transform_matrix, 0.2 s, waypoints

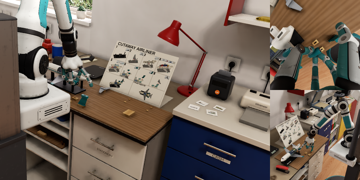R 451 193 121, 22 2 -97, -97 0 -22, 17, tips 0 -17 146, 89 -29 145, 9 14 145, -9 14 146, -100 -32 140. Base. Camera -449 -786 661, 77 51 -39, 60 -79 13
matrix: 0.003 -0.975 0.222 0.451 -1.000 0.002 0.023 0.193 -0.022 -0.222 -0.975 0.121; gripper: 0.017; thumb: 0.000 -0.017 0.146; index: 0.089 -0.029 0.145; middle: 0.009 0.014 0.145; ring: -0.009 0.014 0.146; little: -0.100 -0.032 0.140
base: 0.000 0.000 0.000

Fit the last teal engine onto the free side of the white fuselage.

matrix: -0.225 -0.953 0.204 0.453 -0.970 0.238 0.043 0.194 -0.089 -0.189 -0.978 0.148; gripper: 0.002; thumb: 0.000 0.004 0.133; middle: 0.002 -0.001 0.136; ring: -0.001 -0.004 0.135; little: -0.100 -0.032 0.141
